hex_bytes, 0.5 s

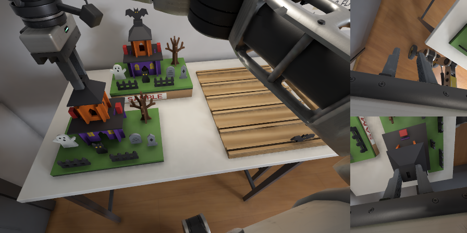R -219 226 301, 0 100 0, 14 0 -99, 28. L -469 270 82, 1 100 0, 89 -1 45, 34. Base. Head -17 50. Camera 437, 0 77 64, 100 0 0

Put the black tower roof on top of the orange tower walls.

7FE80189F800800800FF3800800800800800800B07800800800800800
